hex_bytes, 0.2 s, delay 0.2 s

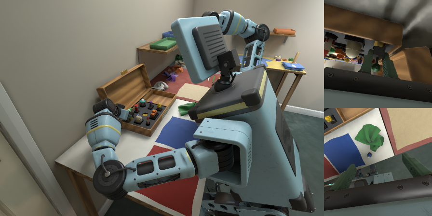R 244 263 920, 0 100 0, 54 0 84, 110. L -178 520 707, 28 68 68, -93 1 38, 23. Base. Camera 1374, 1 55 84, 100 -3 0

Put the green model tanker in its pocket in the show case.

80080080080080080000082280081E800800800DA9800800800
